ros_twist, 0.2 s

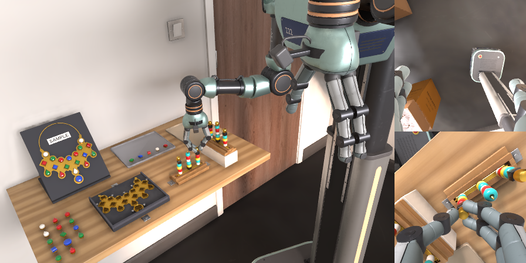R 377 -239 97, -1 0 -100, 98 -21 0, 3, tips 0 -10 145, 12 11 146, -12 10 146. L 349 385 495, 0 0 -100, 0 -100 0, 126, tips 0 75 145, 12 -74 147, -12 -74 147. Base. Camera 630 745 739, -22 -84 -49, -95 29 -8

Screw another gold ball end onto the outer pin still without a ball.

right_twist: {linear: {x: 0.000, y: 0.007, z: 0.000}, angular: {x: 0.01, y: -0.01, z: -2.10}}
right_gripper: {position: 0.000}
right_thumb: {thumb_x: 0.000, thumb_y: 0.000, thumb_z: 0.000}
right_index: {index_x: 0.000, index_y: 0.000, index_z: 0.000}
right_middle: {middle_x: 0.000, middle_y: 0.000, middle_z: 0.000}
left_twist: {linear: {x: 0.000, y: 0.000, z: 0.000}, angular: {x: 0.00, y: 0.00, z: 0.00}}
left_gripper: {position: 0.126}
left_thumb: {thumb_x: 0.000, thumb_y: 0.000, thumb_z: 0.000}
left_index: {index_x: 0.000, index_y: 0.000, index_z: 0.000}
left_middle: {middle_x: 0.000, middle_y: 0.000, middle_z: 0.000}
cmd_vel: {linear: {x: 0.000, y: 0.000}, angular: {z: 0.00}}
